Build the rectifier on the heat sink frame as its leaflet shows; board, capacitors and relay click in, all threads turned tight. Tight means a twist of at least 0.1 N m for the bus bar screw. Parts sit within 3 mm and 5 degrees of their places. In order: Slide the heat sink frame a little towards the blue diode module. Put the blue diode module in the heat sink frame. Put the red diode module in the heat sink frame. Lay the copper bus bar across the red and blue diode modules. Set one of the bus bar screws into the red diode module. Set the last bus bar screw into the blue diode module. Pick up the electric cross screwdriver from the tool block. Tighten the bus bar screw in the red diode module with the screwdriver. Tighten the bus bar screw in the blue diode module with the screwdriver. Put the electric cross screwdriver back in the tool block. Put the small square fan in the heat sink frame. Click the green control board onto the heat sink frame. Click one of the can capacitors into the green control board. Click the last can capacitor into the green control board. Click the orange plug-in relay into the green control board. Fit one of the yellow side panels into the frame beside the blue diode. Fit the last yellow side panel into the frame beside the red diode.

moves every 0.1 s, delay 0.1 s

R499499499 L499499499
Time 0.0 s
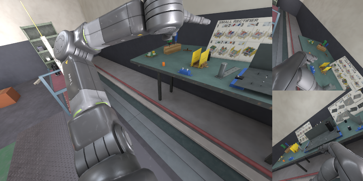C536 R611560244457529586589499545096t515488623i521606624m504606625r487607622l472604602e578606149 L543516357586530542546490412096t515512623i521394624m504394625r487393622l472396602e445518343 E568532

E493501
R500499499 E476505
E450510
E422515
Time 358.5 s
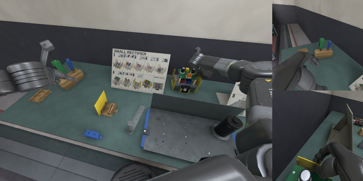C547 R618626406509590542599498484006t515535624i523556625m506556625r490543556l478542551e603560318 L420586349525577558593498462061t515496625i523421625m506418626r490459566l478461560e376538260 E484547

R497487501500499500500r500499504l501498506 L533541507491494504500t500488500i500511500m500512500
R491476499501496501500r501498504 L532541507491494503500t500489500i500506500m500505500
R478472495503491502500r500498503l500500502 L533541506490494503500t500489500i500504500m500505500
R466474490505486502500r500499503l500500502 L531539506491494504500t500489500
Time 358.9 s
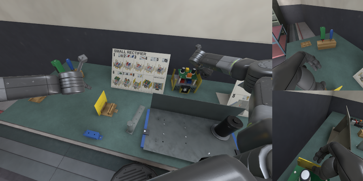C547 R616620405507590543599499487013t515533624i523561625m506561625r490540562l478540557e605557316 L434604350516586549596499471035t515483624i523434626m506432626r490459566l478461560e389543279 E484547

R459476489505484503500 L524535505494496503500t500499499i500502499m500503499l501500499
R458477489505484503500e518489480 L515529505496498501500t500498499i500502499m500504499r500500498l501500498
R457477489505484503500r500501501e514490484 L506517503t500497500i500499500m500501500r500501500l501500500
R458477489505484503500r500501501l501499501 Lt500495500i500501500m500501500l500500499
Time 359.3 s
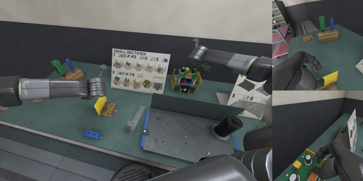C547 R598608400494586550600502509013t515533624i523561625m506561625r490539564l478540559e613552308 L443619352510591541597500477025t515476624i523437625m506435625r490459565l479461559e401551290 E484547

R458477490505483504500r500501501 Lr500500499l500500499
R459477490505483504500 L501501502t500499500i500499500m500499500r500500501l500500501
R459477490505483503500
R459477491505484503500
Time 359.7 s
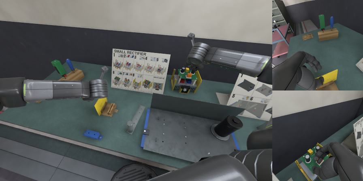C547 R579597395477582553594505533013t515533624i523561625m506561625r490540566l479539560e618550303 L444620352510591541597500477020t515471624i523437625m506436625r490460565l479461558e402552291 E484547

R459477491505484503500
R459477490505483504500
R459477490505483504500e500491498
R459477491505484503500e499492501
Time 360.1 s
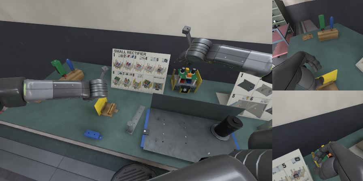C547 R560585390460576552583505556013t515533624i523561625m506561625r490540566l479539560e619549302 L444620352510591541597500477021t515472624i523435625m506435625r490460566l479461560e402552291 E484547

R458477491505484503500e497492503
R459478491505484503500
R459477491505483503500
R460476491505484504500
